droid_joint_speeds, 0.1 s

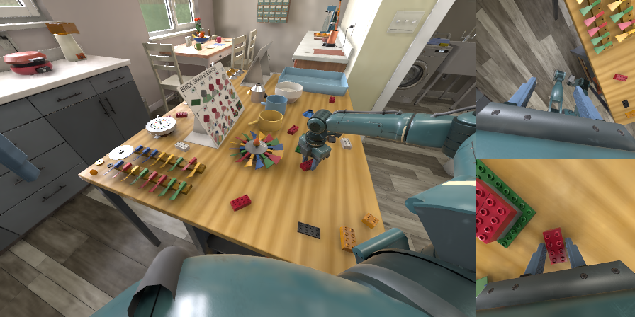R joints 87 70 -107 91 79 -73 108, 447 -465 820, 2 -17 -99, -99 -12 0, 38. L joints 141 57 -113 116 122 -98 61, 356 247 1121, 1 2 -100, 10 -100 -2, 73. Torso joints 366. Base. Head -20 44. Camera 107 -28 1298, 68 -25 -69, -34 -94 0

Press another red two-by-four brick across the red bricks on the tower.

[0.00, 0.00, 0.00, 0.00, 0.00, 0.00, 0.00, 0.98, 0.00, 0.00, 0.00, 0.00, 0.00, 0.00, 0.00, 0.33, 0.000, 0.000, 0.000, 0.00, 0.00, 0.00]
